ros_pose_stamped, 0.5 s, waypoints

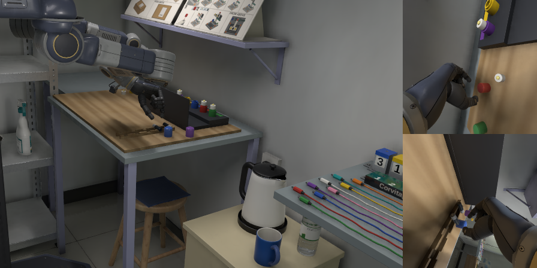R 456 -33 913, 6 -70 -71, 100 9 0, 14, tips 15 27 125, 15 68 126, 6 43 74, -10 40 66, -21 39 59. L 669 395 916, 23 36 -90, -84 54 0, 26, tips 15 -18 124, 15 -75 125, 6 -44 74, -10 -40 66, -22 -39 59. Base. Camera -171 -1325 1368, 51 79 -34, 85 -51 8
right_pose: {position: {x: 0.4562, y: -0.0329, z: 0.9125}, orientation: {x: 0.625, y: 0.681, z: -0.258, w: 0.281}}
right_gripper: {position: 0.0138}
right_thumb: {thumb_x: 0.0146, thumb_y: 0.0266, thumb_z: 0.1248}
right_index: {index_x: 0.0148, index_y: 0.0677, index_z: 0.1258}
right_middle: {middle_x: 0.0061, middle_y: 0.0431, middle_z: 0.0738}
right_ring: {ring_x: -0.0098, ring_y: 0.0400, ring_z: 0.0658}
right_little: {little_x: -0.0213, little_y: 0.0394, little_z: 0.0591}
left_pose: {position: {x: 0.6685, y: 0.3954, z: 0.9165}, orientation: {x: -0.467, y: 0.857, z: 0.106, w: 0.193}}
left_gripper: {position: 0.0260}
left_thumb: {thumb_x: 0.0146, thumb_y: -0.0183, thumb_z: 0.1239}
left_index: {index_x: 0.0152, index_y: -0.0751, index_z: 0.1252}
left_middle: {middle_x: 0.0064, middle_y: -0.0436, middle_z: 0.0741}
left_ring: {ring_x: -0.0097, ring_y: -0.0404, ring_z: 0.0659}
left_little: {little_x: -0.0217, little_y: -0.0386, little_z: 0.0593}
base: {forward: 0.0000, left: 0.0000, turn_left: 0.000}

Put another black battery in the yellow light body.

right_pose: {position: {x: 0.4571, y: -0.0319, z: 0.8711}, orientation: {x: 0.621, y: 0.684, z: -0.257, w: 0.283}}
right_gripper: {position: 0.0141}
right_thumb: {thumb_x: 0.0144, thumb_y: 0.0266, thumb_z: 0.1248}
right_index: {index_x: 0.0146, index_y: 0.0671, index_z: 0.1257}
right_middle: {middle_x: 0.0060, middle_y: 0.0432, middle_z: 0.0741}
right_ring: {ring_x: -0.0099, ring_y: 0.0401, ring_z: 0.0657}
right_little: {little_x: -0.0207, little_y: 0.0396, little_z: 0.0593}
left_pose: {position: {x: 0.6685, y: 0.3955, z: 0.9165}, orientation: {x: -0.467, y: 0.857, z: 0.106, w: 0.193}}
left_gripper: {position: 0.0262}
left_thumb: {thumb_x: 0.0147, thumb_y: -0.0182, thumb_z: 0.1239}
left_index: {index_x: 0.0153, index_y: -0.0747, index_z: 0.1251}
left_middle: {middle_x: 0.0064, middle_y: -0.0436, middle_z: 0.0742}
left_ring: {ring_x: -0.0097, ring_y: -0.0404, ring_z: 0.0660}
left_little: {little_x: -0.0213, little_y: -0.0387, little_z: 0.0589}
